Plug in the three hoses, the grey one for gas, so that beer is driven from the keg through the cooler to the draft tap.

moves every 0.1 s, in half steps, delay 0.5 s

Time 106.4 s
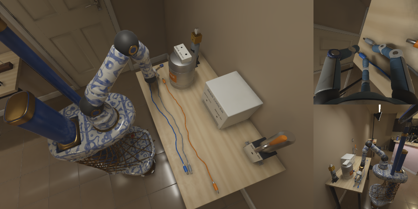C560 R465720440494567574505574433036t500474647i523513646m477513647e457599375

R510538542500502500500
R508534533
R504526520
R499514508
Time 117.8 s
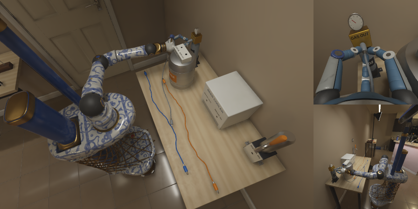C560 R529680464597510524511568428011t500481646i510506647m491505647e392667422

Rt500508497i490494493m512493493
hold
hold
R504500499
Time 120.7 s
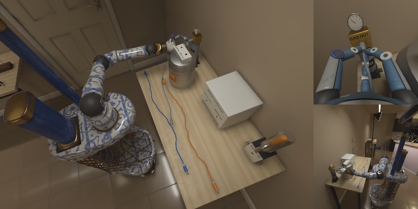C560 R530680464597509524511568428012t500479647i510505646m491504646e393668422

R489496499499500499500t500501500i502501500
R466488501
R451464508501500504500
R448432517505498517500i499500500
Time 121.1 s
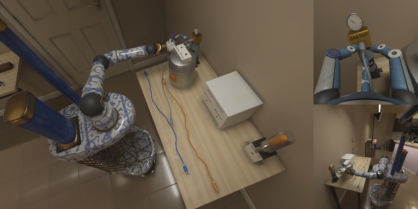C560 R530680464597510524511568428036t500473647i522513647m477513647e393668422

R461412505508496527500i499500500
R480408478511496533500
R493408456512498538500
R495406437511492543500e534290424
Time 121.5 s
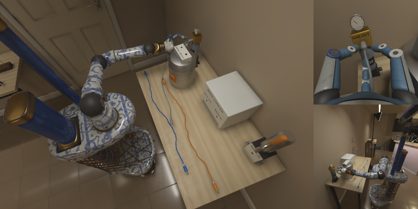C560 R523675465596512524510569428037t500473647i524513647m477513647e387663422

R496400420513484548500e538320405
R487426397507476547500e539344390
R476460380500468543500e538370383
R465496382488454535500
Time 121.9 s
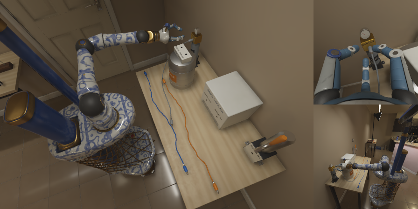C560 R519659461591530527496574433037t500473647i523513647m477513647e386623417

R461524393477444528500
R462542406473436524500
R466550416472432520500
R468548427460438503500
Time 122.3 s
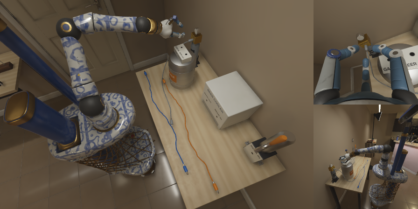C560 R514645438567558545483572433037t500473647i523513647m477513647e394589394

R468546440449446481500e495502507
R464550447442448471500
R465556443441448472500
R471558440443444481500
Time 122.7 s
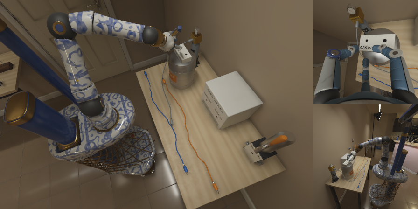C560 R505655418533576555509556417037t500473647i523513647m477513647e407578378

R475552445445438490500
R476550449446434497500
R477546453448432501500e510518529
R480544453450432504500e512522532
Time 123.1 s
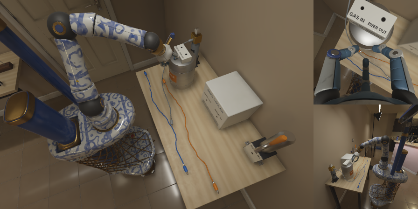C560 R497666406531589534550515415037t500474647i523513647m477513647e403578378

R483544456451432508500
R484544458452432513500
R487542458454434514500
R489542457454434517500
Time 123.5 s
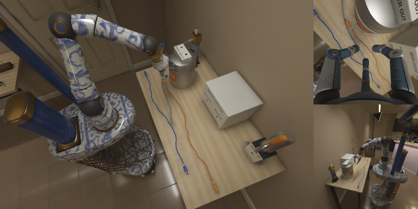C560 R492675395523596514582489444037t500473647i523513647m477513647e404580382

R490542458455434521500
R493540458456434526500
R495540459459434529500e524538540
R501540459461436532500
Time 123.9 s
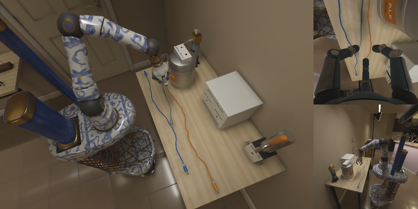C560 R489685385515598489599485496037t500473647i523513647m477513647e408584388

R507542457461436534500
R514542456461436537500
R521542455464438540500
R524544455466438543500
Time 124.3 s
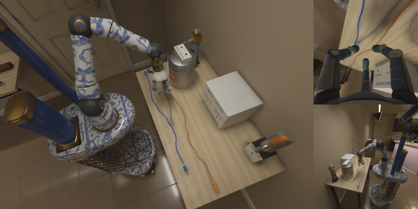C560 R487695374508591460585514551037t500473647i523513647m477513647e413591396

R524548455467438545500
R520550459472442544500e537554524
R516552464475446541500
R512550471483462529500
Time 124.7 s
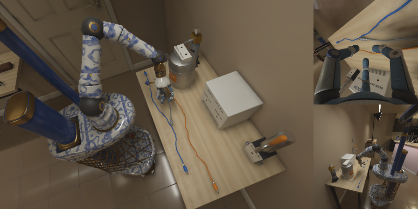C560 R490702365507581441551547572037t500473647i523513647m477513647e422601403

R508548479492480515500
R504532489
hold
R499500499
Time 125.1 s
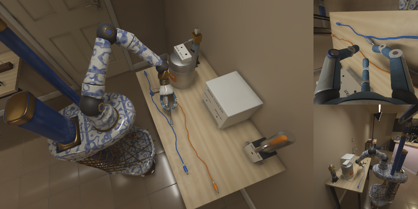C560 R495714355511568427494573568037t500473647i523513647m477513647e430612407

hold
R500500497
R501508483
R501520462500502497500
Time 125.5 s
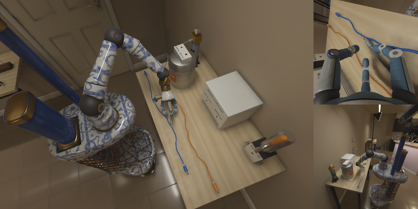C560 R495720353512567427488574566037t500473647i523513647m477513647e434617409

R501530456
R501532465500502500500
R508522479500502500500
R519508494
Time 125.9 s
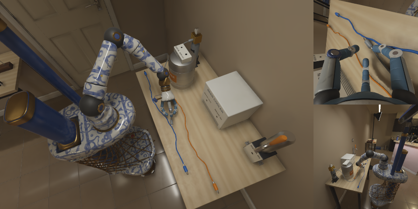C560 R496721350512567427489574566037t500473647i523513647m477513647e435618409

R524502500
R523500501
R513506499
R501514501
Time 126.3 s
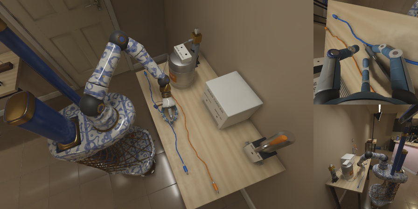C560 R497726344511567426490574566037t500473647i523513647m477513647e439622409

R496512501
hold
hold
R500504500t500502500i499500500m502500500
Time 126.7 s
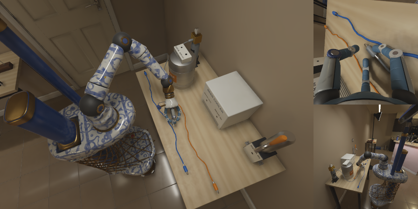C560 R501727344511567426490574566037t500473647i523513647m477513647e442624408

R499508501t500505500i496498500m505498500
R499510501t500505500
R500512500t500505500i495500500m505499500
R501514499t500505500i495501500m505500500
R502514496t500505500i494502501m505501501
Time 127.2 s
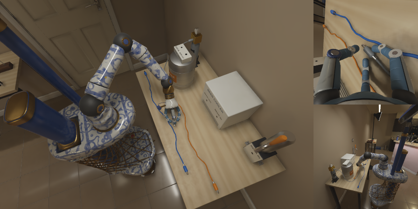C560 R500729344512567427490574566035t500474647i522512646m477512647e443625408

R502512496t500505500i494503501m504502501
Rt500501500i494503501m504502501
Ri497506501m505502501
R503508495i497506500m505502501
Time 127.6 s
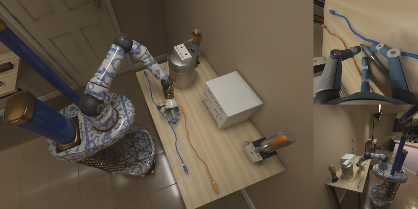C560 R500730345511567427490574566025t500479647i521506646m482507646e443626408

R503494495m505501500
R503480495t500503499i494504500m502502500
R503472497t500506497i490500497m506498496
R500472500t500508496i487495494m510496494
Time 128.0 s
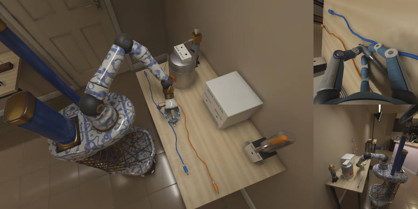C560 R500730345511567427490574566018t500482647i519503647m486504646e443626408

R500482500t500507497i487495494m511495494
Rt500506498i486495494m512495494
Ri487495494
Rm512496494
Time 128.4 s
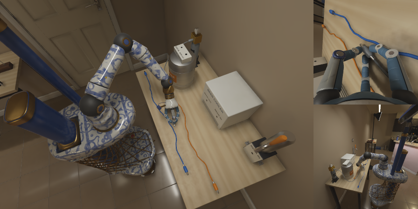C560 R500727344511567427490574566016t500485646i518508647m488506647e442623407

R500496500
R500476500e489484499
R501452504504502499500e484462490
R507428523514506495500
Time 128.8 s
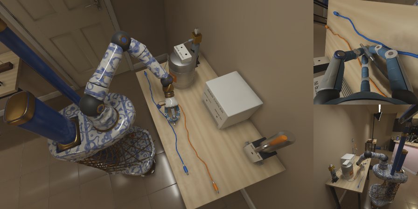C560 R500725344512567427490574566012t500488645i517507647m488504646e441622407

R517412544525512492500
R525404561532516488500
R527402570536518487500m512497494
R527402575542520487500
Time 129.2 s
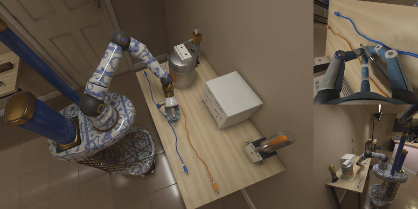C560 R500721344512567427490574566012t500488645i517507647m488504646e439618406

R522402576543520486500e473432436
R518404578545522484500e468440440
R511404581548522485500e467446438
R506408583548522485500
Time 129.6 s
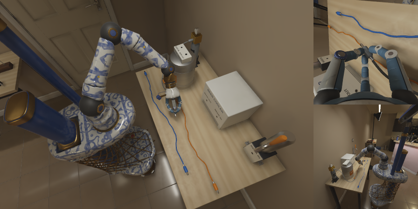C560 R505700357511582443504557582012t500488645i517507647m488504646e434597394

R502410584548522485500
R496412586548522485500
R494416590549522483500
R500424594549522483500
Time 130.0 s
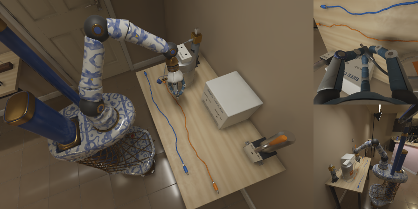C560 R508683373514593467520530593012t500488645i517507647m488505646e428584380

R507430598548522485500
R516440603546522486500
R525450606545520484500
R530466604541516486500
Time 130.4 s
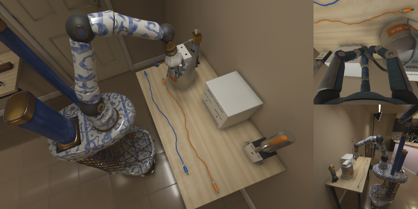C560 R508664392522597498537493593012t500488645i517507647m488505646e420575368

R532482594535514488500e509514535
R525506571523510493500
R517522544512506495500
R509520519506502498500
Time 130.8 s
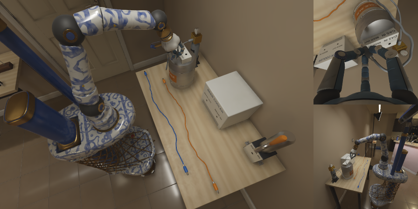C560 R511649415535590526549459577012t500488645i517507647m488505646e417574365

hold
hold
hold
hold
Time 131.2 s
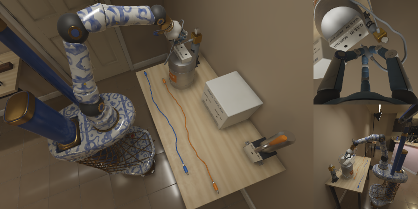C560 R517647433544580540552441562012t500488645i517507647m488505646e419577372

R501510499506500495500
R500518497510500491500
R500520494510500491500
R500520494507500493500
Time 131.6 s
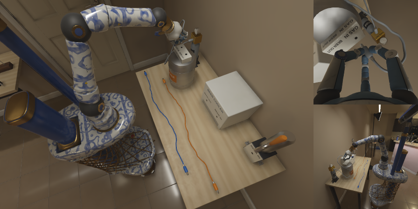C560 R517648434545579541552440561012t500488645i517507647m488505646e419577372

R500518497504500496500
R500518497503500497500
R500516497
R499514499
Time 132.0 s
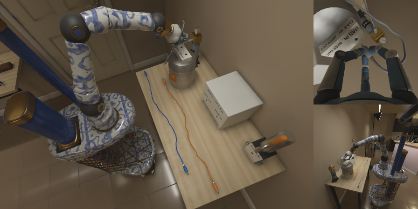C560 R518652434549574546548433557012t500488645i517507647m488505646e420576369

R500510500
R499510501
R500510500
R500510500
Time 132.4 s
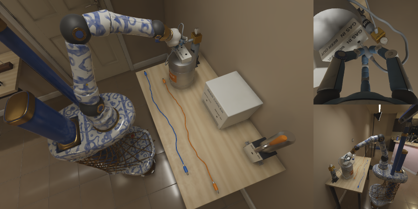C560 R518655433550572547547431555012t500488645i517507647m488505646e421576368

R501510501t500504498i487495494m512497495
Rt500503498
hold
Rt500502499i487493494m512495494
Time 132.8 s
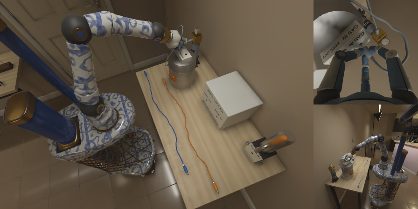C560 R518657433551572547547431555012t500489645i517508647m488505646e422576368

hold
R500504500
R500488500
R500472500
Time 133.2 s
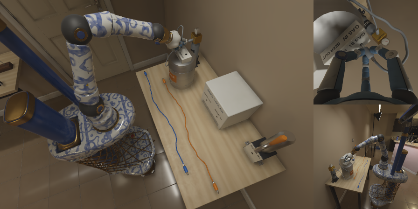C560 R518657433551572548546431555012t500490644i517510647m488507646e422576368

R500474500i486495494m513496494
R500488500
hold
Ri486496494
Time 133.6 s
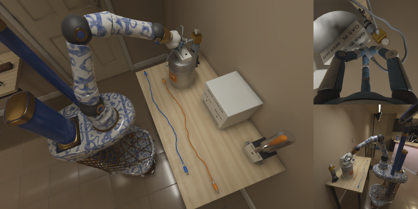C560 R518656433550572547547431555012t500489644i517508647m488505646e422576368

hold
Ri485496494m513497494
hold
R497504500
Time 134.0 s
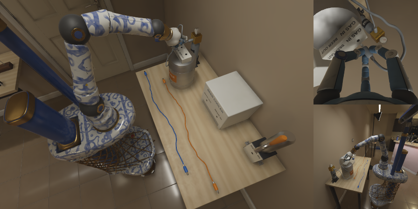C560 R518653433550572547547431556012t500489644i517508647m489505646e421575367

R497510500501500501500
R499512499
R500512500
R499510501
R500510500m513497493
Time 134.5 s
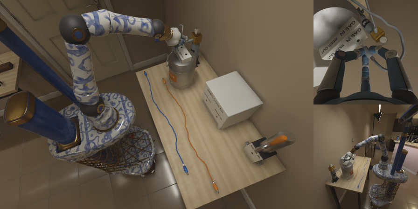C560 R518653433550572547547431555012t500489644i517508647m488505646e421575367

R501510499t500502499
R500508500i485496493
hold
R500502500
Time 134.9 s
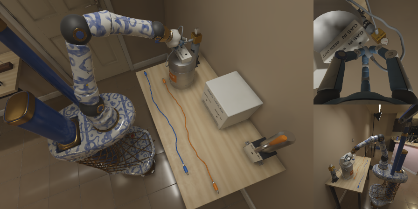C560 R517656433550572548547431555012t500489644i517508647m488505646e422576368

hold
R500502500
Rt500504498i482494491m516496492
Rt500508496i477491487m521493488
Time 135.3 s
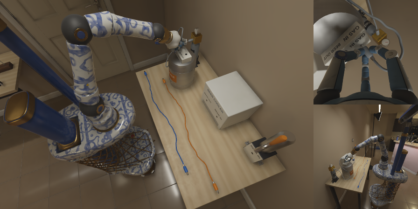C560 R517658433550572548547431555012t500489644i517508647m488505646e422576368

Rt500509495i476490486m522492486
hold
hold
Rt500508496
hold
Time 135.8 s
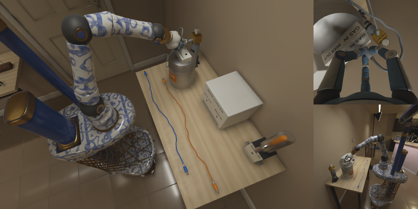C560 R517658433550572548547431555012t500489644i516508647m488505646e422576368

Rm522493487
hold
R501504501
R500508500
R500510500
R501512501
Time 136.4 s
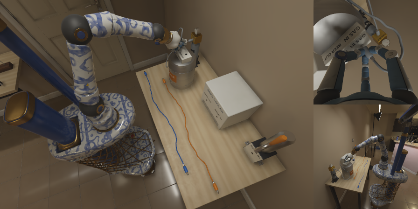C560 R517658433550573548547431555011t500490644i516508647m489505646e422576368

R501514501m523493486
R501512501
Rt500506497i476490486m522493487
hold
hold
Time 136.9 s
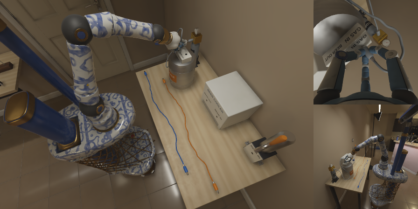C560 R517659433550572548547431555010t500491644i516508647m489505646e423576368

R501504501495500507500t500503498i487495494m512496494
R501500504488498513500t500501500i499500500m501500500
R505494509477498523500t500499500i501500500m499501500
R506488510470498532500t500498500i501501500m499501500
R511480512465498536500t500497500i501501499m499501499e534550574
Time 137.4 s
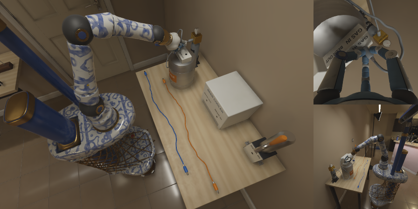C560 R517660433550572548547431555010t500491643i516509647m489506646e423576367

R511474512465498536500t500497500i502502499m499502499
R511476512465498536500t500496500i502502500m498502500
R509480508468498533500i501501500
R505490503479498521500i499500500
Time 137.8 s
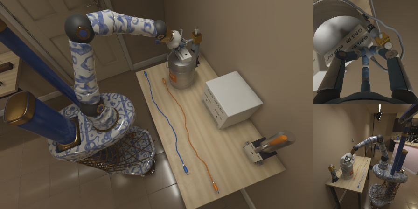C560 R517659434537585537556448565014t500490644i518509647m487506646e424580377

Rm498501500
Rt500497502m498502500
Rt500496502m498502500
Rt500497502i498499500m502500500
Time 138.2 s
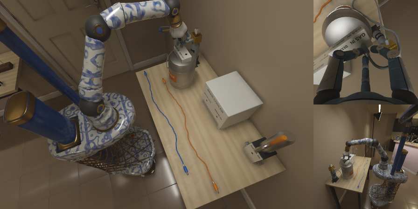C560 R519654436513598514564481574020t500485644i520511647m485508646e438595389

Rt500502501i496498500m503498500
hold
Rt500503501i496498500m503498501
Rt500504500i496498500m503498500
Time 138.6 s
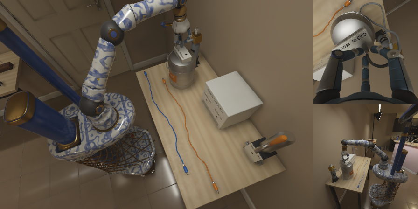C560 R518654436509599510564486575023t500483645i519511646m483510646e441598390

Rt500504500i496498500m504498500
Rt500505500i496497500m505497500
Rt500504500i496497500
Rt500499500i499500500m504498500
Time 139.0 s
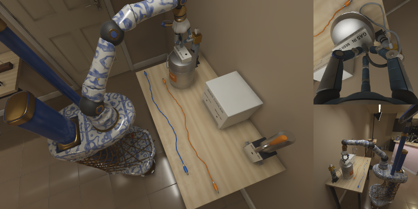C560 R519654436509599510564486575017t500484646i515509647m486508646e441598390

Rm505497500
Rt500504498i495497497m504498497
Rt500509497i490494495m508496495
Rt500510496i488493494m510495493
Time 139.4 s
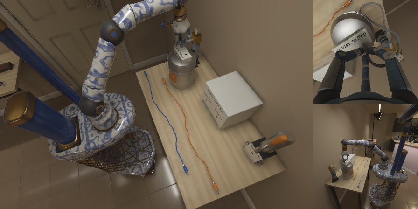C560 R518654436509599510564486575008t500488647i512507647m490505647e441598390

hold
Rm509495494
hold
hold
R501504499
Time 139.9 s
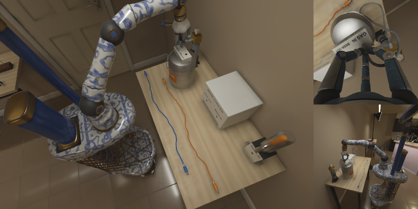C560 R519654436509599510564486575005t500490646i511507647m492504646e441598390

R502508496
R502516496
R500526497t500508496i487492492m511494493
R500532500t500509496i486491492m513493493
R501538501t500506498i490493495m509495495
R501538501t500504499i493494497m506496497
R501542501
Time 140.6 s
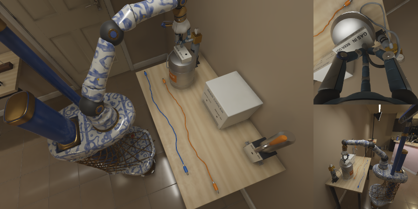C560 R519654435510599511564486575005t500491646i511507647m492505646e441597390

R503544503
R504540504
R505526506
R505512506
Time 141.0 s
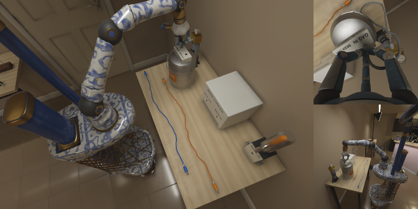C560 R518656434511599512564484575005t500492645i511509646m492506646e440597390

R505500506
R505492506
R504492504
Rt500506497i492495496m507497497
